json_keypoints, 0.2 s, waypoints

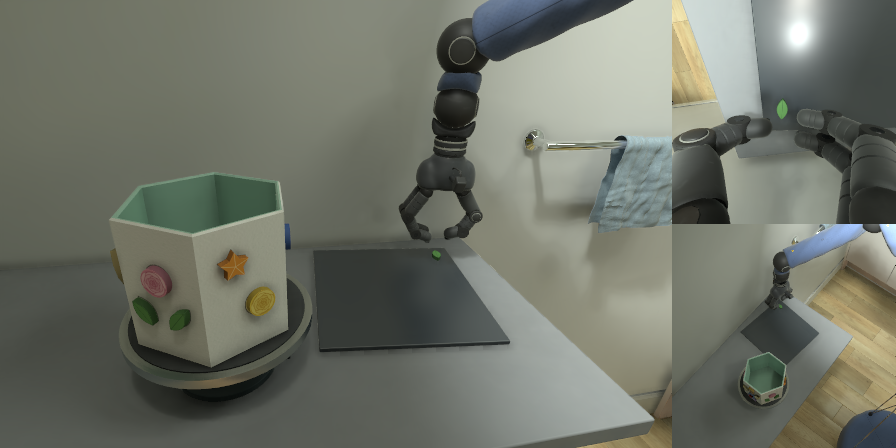R 840 -443 52, 1 0 -100, 54 84 0, 27, tips 0 -26 159, 15 24 160, -15 24 161. Camera 346 129 408, 76 -50 -42, -54 -84 2
{"arm": {"points": [838.4, -442.6, 171.7, 826.8, -463.0, 51.7, 852.4, -423.4, 51.7], "thumb": [0.0, -25.6, 158.7], "index": [15.2, 24.4, 160.5], "middle": [-15.2, 23.8, 160.5]}}

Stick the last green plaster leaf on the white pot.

{"arm": {"points": [835.5, -442.2, 162.5, 824.9, -459.0, 42.6, 846.1, -426.1, 42.5], "thumb": [0.0, -22.2, 158.2], "index": [15.2, 20.4, 160.0], "middle": [-15.2, 20.3, 160.0]}}
